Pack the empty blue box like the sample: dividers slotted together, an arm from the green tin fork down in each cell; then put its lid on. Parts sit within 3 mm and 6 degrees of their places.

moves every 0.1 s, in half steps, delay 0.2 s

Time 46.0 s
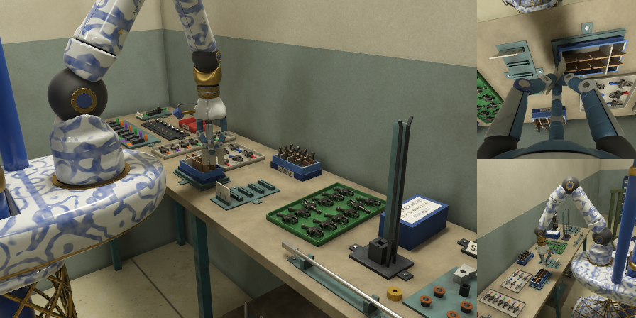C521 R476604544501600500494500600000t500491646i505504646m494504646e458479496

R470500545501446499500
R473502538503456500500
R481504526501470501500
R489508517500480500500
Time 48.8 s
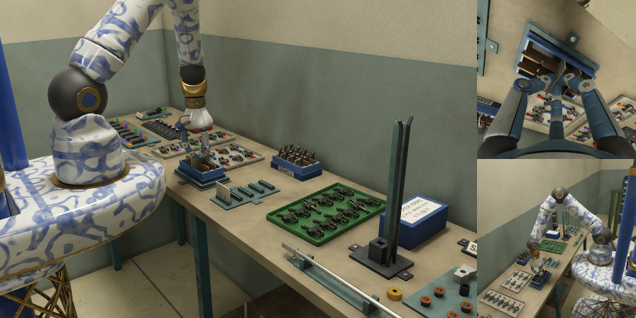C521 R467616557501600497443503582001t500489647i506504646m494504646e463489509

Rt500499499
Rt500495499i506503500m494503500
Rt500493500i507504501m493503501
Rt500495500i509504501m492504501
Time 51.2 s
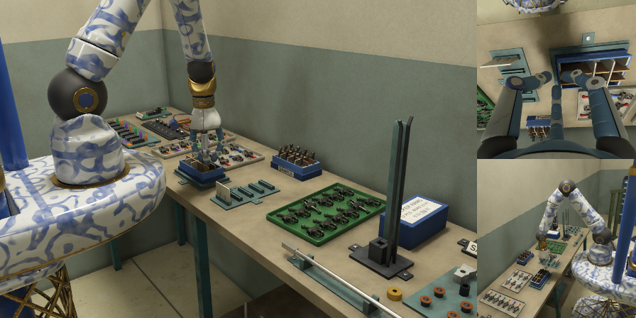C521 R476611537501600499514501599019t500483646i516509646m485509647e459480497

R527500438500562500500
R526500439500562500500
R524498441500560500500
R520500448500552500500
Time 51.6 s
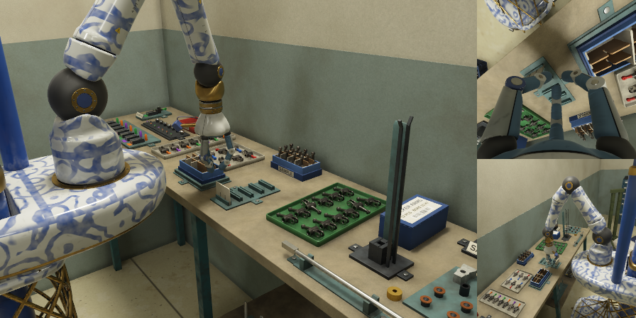C521 R481611524500600499557500582019t500483646i516509646m485509647e458477492

R517502458500542500500
R513504471500530500500
R508506480500520500500
R504506490
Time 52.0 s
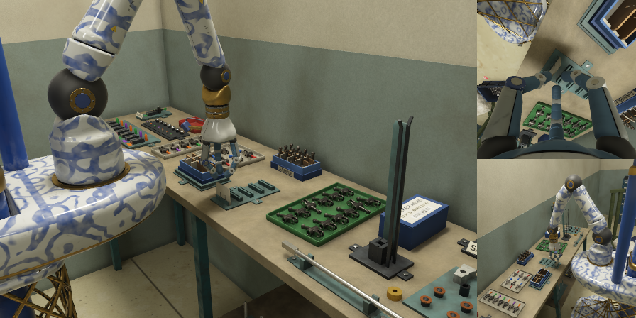C521 R485612514500600500580500560019t500483646i516509646m485509647e459477488

hold
hold
hold
hold
R501516501
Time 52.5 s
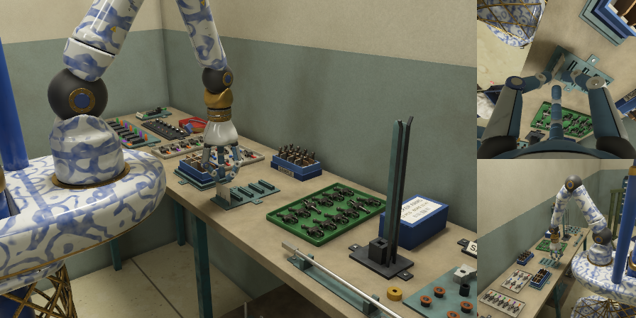C521 R486613513500600500582500557019t500483646i516509646m485509647e460477488

R501532501
R500536500
R499530499
R500516500
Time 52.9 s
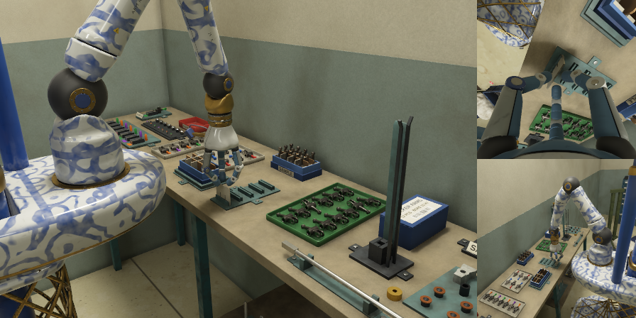C521 R486618513500600500582501557019t500483646i516509646m485509647e463480491

hold
R500500500
hold
Rt500502500i498499500m502499500
Rt500504500i496498500m504498500
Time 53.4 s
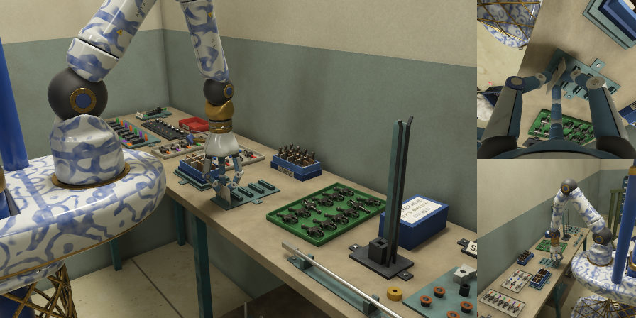C521 R486620513500600500582500557019t500483646i516509646m485509647e465482493

Ri496498500
Rt500504500i496498500m504497500
Rt500504500i496498500m504497500
Rt500504500i496498500m504497500
Rt500504500i496497500m505497500
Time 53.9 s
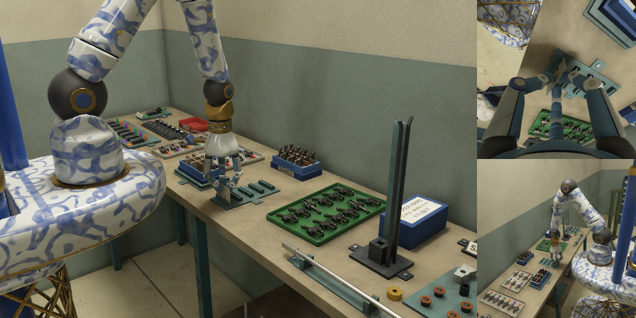C521 R486620513500600500582500557010t500487646i511507647m489506647e465482493

Rt500499500i496497500m501500500
Ri495497500m500500499
Rt500502499i498498499m503498498
Rt500511495i490494493m513492493
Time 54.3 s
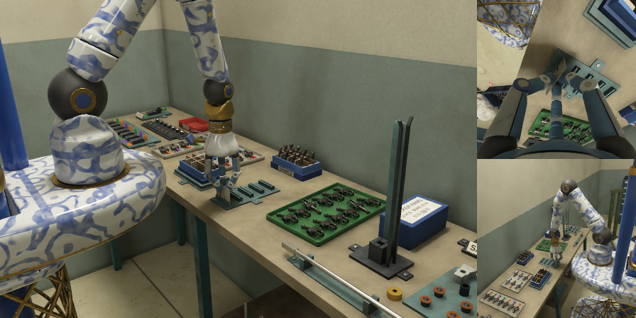C521 R486620513500600500582500557005t500488647i508505647m492505647e465482493

Rt500519490i482489485m522487485
Rt500522487i476485480m526485480
Ri476486480m524485481
Rm524485480
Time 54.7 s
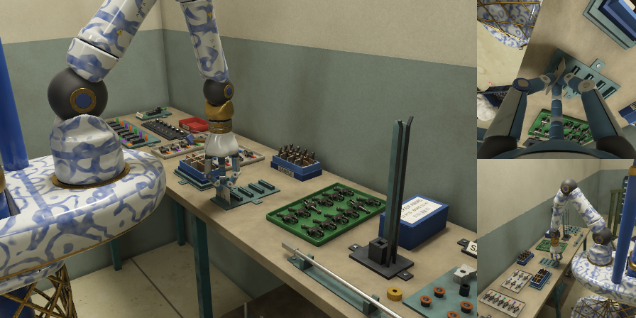C521 R486620513500600500582500557000t500491646i506504646m495504646e465482493

hold
hold
R500482500
R500464500
R500448500
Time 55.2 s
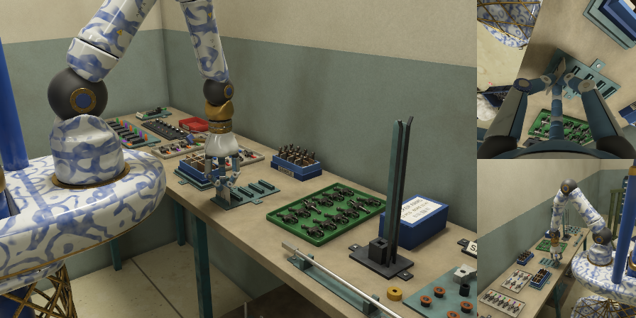C521 R486620513500600500582500557000t500491646i506504646m495504646e464481492

R500442503500496500500
R495448514500480500500
R489462530500464500500
R485480543499448501500
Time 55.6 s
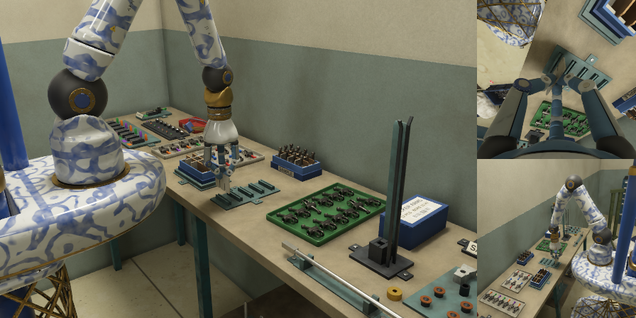C521 R486609514500600500580500559000t500491646i506504646m495504646e456474486

R481492550499438501500
R480498555500436500500
R480498555501436501500
R480498555501436501500
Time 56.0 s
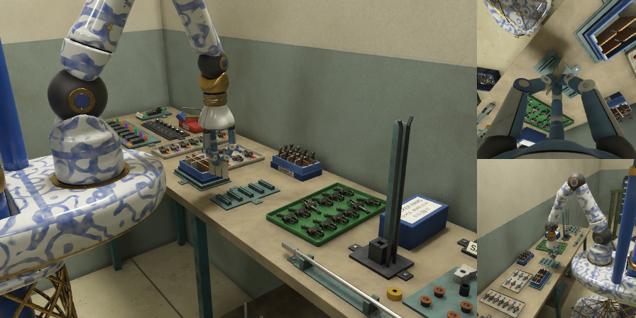C521 R482605523500600499551501586000t500491646i506504646m495504646e455474488

R480500552500436500500
R481500553500436500500
R480498555501436501500
R481498553501436501500
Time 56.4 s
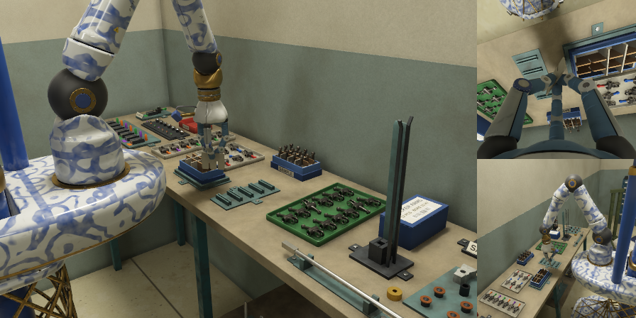C521 R477605535500600499506501600000t500491646i506504646m495504646e457477492

R481498550500438500500
R484498545500446500500
R485500538500456500500
R490506526501470501500
